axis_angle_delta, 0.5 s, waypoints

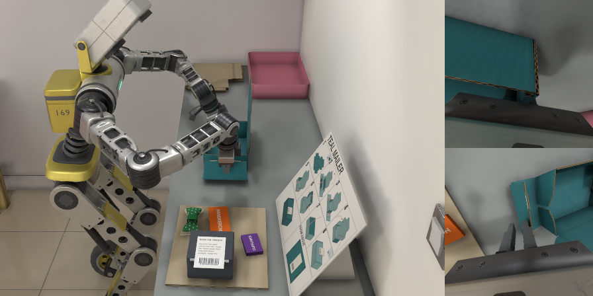R 463 -217 86, 3 33 -94, 8 94 33, 16. L 484 111 22, 47 -3 -88, 8 100 1, 9. Base. Camera 380 -1558 1001, 4 85 -53, 100 -5 0

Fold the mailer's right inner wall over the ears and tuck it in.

right position: 0.5 8.4 -0.1; rotation: 0.60 -0.75 -0.28 11.1; gripper: 6.0
left position: 0.0 -0.2 -0.6; rotation: -0.76 0.19 0.62 0.6; gripper: 2.4
base: 0.0 0.0 0.0
